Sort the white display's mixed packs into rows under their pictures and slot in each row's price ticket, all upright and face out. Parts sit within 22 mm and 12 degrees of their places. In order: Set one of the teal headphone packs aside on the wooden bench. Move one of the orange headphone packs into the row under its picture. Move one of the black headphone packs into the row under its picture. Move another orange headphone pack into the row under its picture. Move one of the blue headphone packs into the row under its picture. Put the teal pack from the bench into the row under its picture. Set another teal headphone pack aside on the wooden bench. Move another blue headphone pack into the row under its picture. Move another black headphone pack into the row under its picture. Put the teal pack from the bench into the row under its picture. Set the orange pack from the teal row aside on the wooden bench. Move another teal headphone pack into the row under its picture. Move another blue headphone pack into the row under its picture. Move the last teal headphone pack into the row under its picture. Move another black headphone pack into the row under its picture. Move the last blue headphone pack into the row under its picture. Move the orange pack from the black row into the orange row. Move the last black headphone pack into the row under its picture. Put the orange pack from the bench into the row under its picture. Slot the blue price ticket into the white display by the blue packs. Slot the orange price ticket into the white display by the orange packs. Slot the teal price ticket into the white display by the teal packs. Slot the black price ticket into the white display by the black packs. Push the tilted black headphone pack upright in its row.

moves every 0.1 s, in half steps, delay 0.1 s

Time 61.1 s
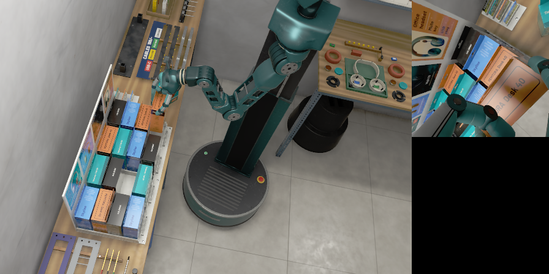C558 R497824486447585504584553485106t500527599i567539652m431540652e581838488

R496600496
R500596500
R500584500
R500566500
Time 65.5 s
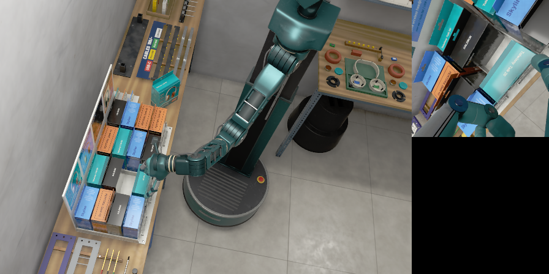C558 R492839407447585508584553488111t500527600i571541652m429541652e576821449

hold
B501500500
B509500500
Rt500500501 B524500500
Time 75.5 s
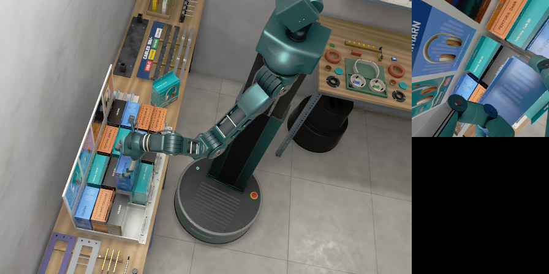C558 R470821416448585509584553485106t500526600i569540652m432539653e556825436

hold
R502516500
R502536500
R500562500
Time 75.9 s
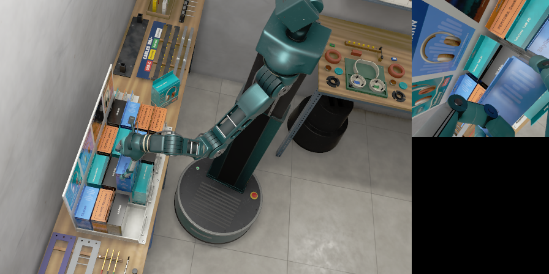C558 R471824416448585509584552485106t500526599i569540652m432539653e556826436

R500580500
R500596502
R502600502
R502588500
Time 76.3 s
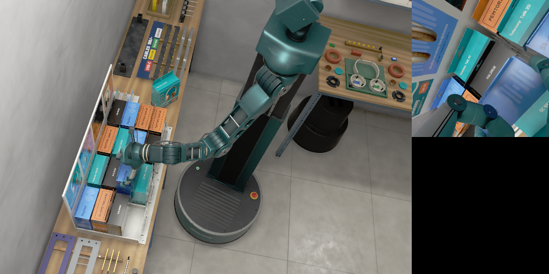C558 R471841416448585509584552485106t500526599i569540652m432539653e562831441

R502570500
R500550500
R500534500
R502516500
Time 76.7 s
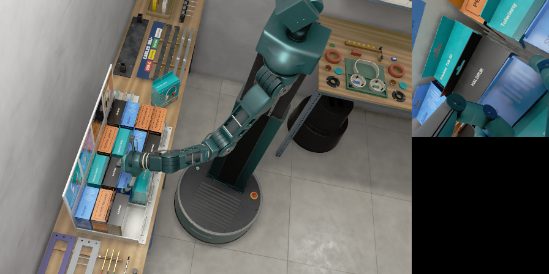C558 R471855416448585509584553485106t500526600i569540652m432539653e567834444

R502504500
R500502500500500500500
hold
R500500500
Rt500500499i501501500m499500501
Ri501500501m501499502
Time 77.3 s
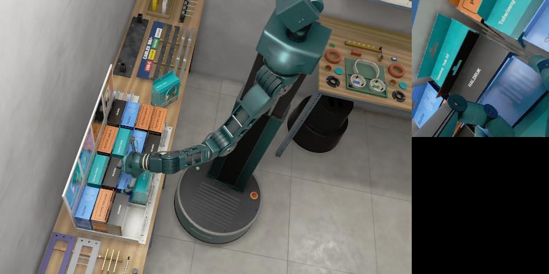C558 R471856416448585509584553485106t500526599i569540652m432539653e568834444

Ri500500501m502499502
Rt500501501m502499502
Rm500500501
Rt500501502i497498502m498501500
hold
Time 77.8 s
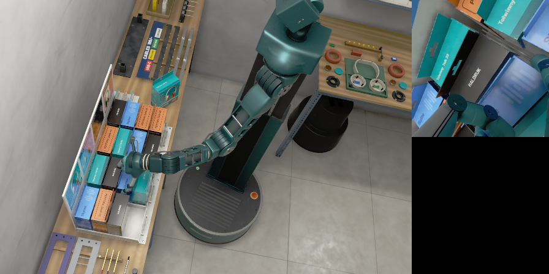C558 R471856416448585509584553485110t500527600i571541653m430540654e568834444

hold
hold
Rt500499499i503501498m497502498
hold
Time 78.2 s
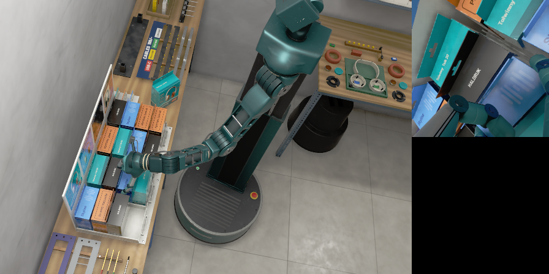C558 R471856416448585509584553485110t500527601i570540654m429541654e568834444

Rm497502498
R500502500t500499499i500500499m497502498
Rt500500499i499499500m497502497
R500492498i498499501
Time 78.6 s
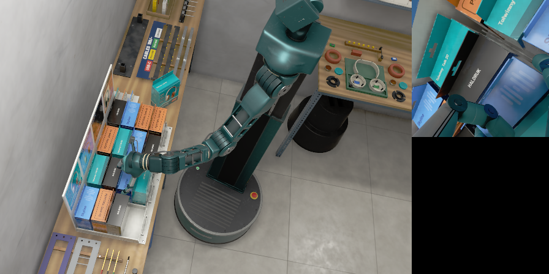C558 R471857416448585509584553485112t500526599i572541652m428542652e568835444

R500474498m499501499
R500450500t500500501m500500501
R500424506t500501501m503498502
R506422528500504500500t500501501m503498502
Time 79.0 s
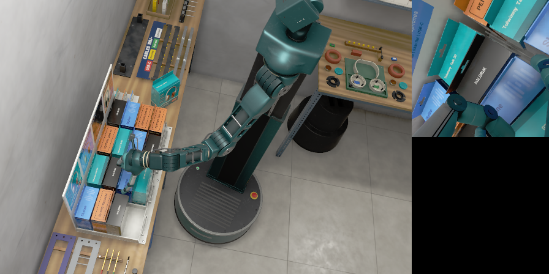C558 R471850416448585509584553485112t500527599i570541653m427542651e567834444

R515446563500510500500t500501502i501500500m502499501
R524476592500514500500
R527492606500516500500
R529498610502516500500t500499499
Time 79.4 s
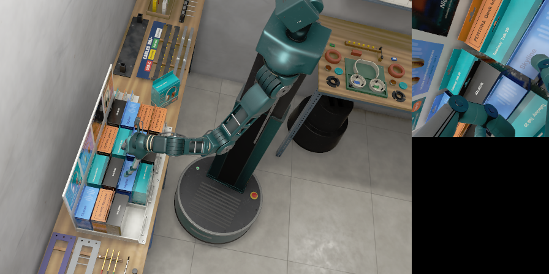C558 R474840428449585512582553480111t500528601i571541653m429541653e566834446

R529500608502518500500t500499499
R529500606500518500500
R527502604500516500500t500499498
R527502606502516500500
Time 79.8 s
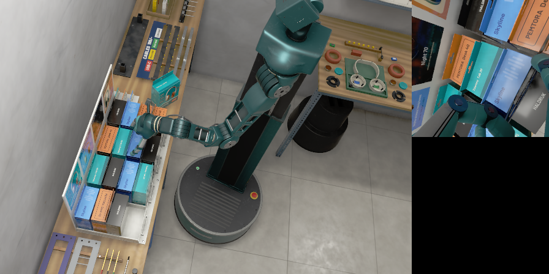C558 R480839453450585518579553469110t500527600i571541653m429541653e572838455

R529500608502516500500t500500499
R529498608502516500500
R529500606500516500500
R529500606500518500500t500501501
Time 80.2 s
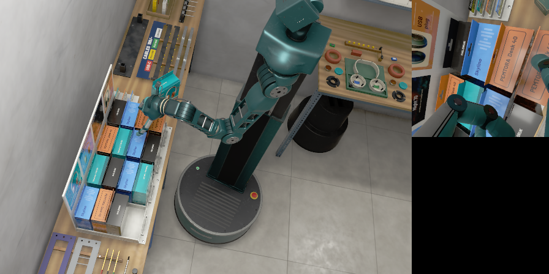C558 R486840476453585524575553461110t500527599i571541653m429541653e577841462

R529500606502518500500
R527500604502516500500t500501502
R529500606500516500500t500501502
R529500606500516500500
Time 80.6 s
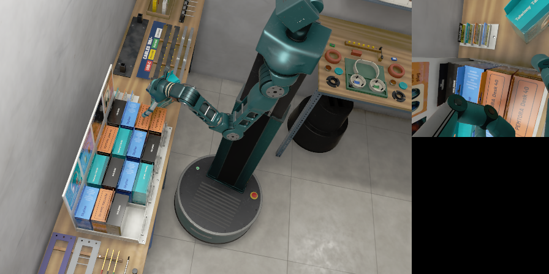C558 R493840499456585530570553452111t500528601i571541653m429541653e581842468

R529500606502516500500t500499499
R529500606502516500500t500499500
R529498606502518500500t500499500
R529502604500516500500t500499499
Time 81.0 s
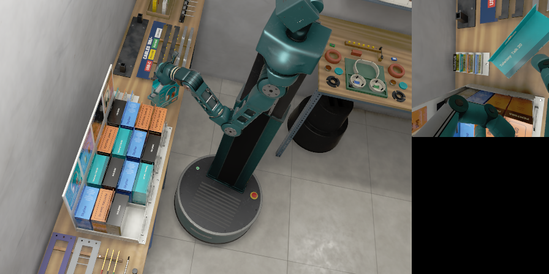C558 R499840521460585535564553444111t500527601i571541653m429541653e581842473

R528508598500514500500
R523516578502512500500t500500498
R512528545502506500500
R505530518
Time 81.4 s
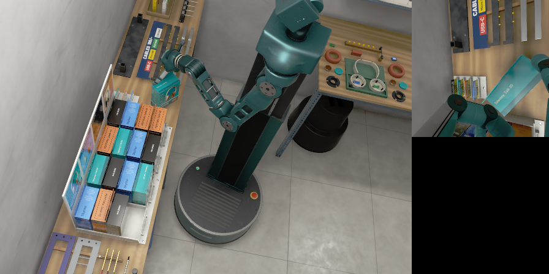C558 R504842540464585538558553438110t500527599i571541653m429541653e581841478

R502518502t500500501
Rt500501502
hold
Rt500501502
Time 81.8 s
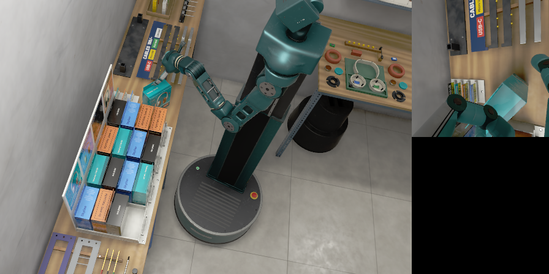C558 R504845541464585538558553438111t500527601i571541653m429541653e582841478

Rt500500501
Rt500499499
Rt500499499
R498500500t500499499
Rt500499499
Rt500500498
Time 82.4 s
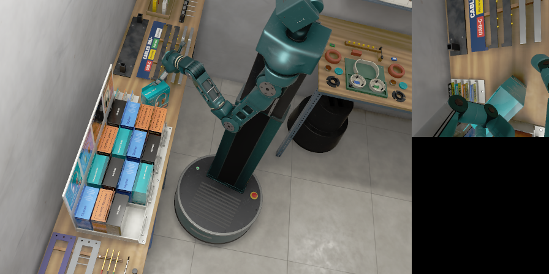C558 R504845541464585538558553438111t500527601i571541653m429541653e582841478

Rt500500499
R500500498
R493500491
R482500479t500500501
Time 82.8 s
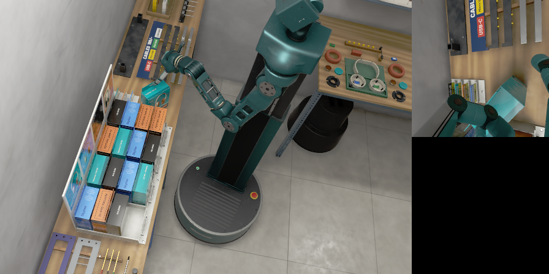C558 R504845541464585538558553438111t500527599i571541653m429541653e582841478

R465498465500502500500t500501501
R454502454t500501502
R456516453500502500500
R467532463500502500500
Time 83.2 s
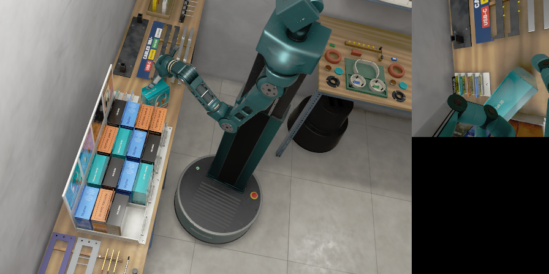C558 R498845535464585539558553438111t500527601i571541653m429541653e579841476

R482544477500502500500t500499499
R495550492t500499499
R500544500
R500534502t500499498
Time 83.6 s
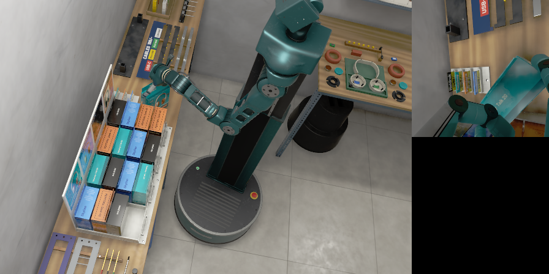C558 R493855529465585539557553437111t500527601i571541653m429541653e580841474

R500520500
Rt500500499
hold
hold
Rt500501501i500500499m501499499
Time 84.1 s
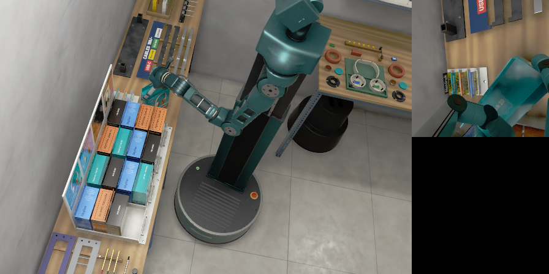C558 R493859529465585539557553437110t500526599i571541653m429541653e582842473

hold
Rt500501502i499499500m501499500
Rt500501502i497498500m503498500
Rt500500501m504498501
Rt500499499i496498501
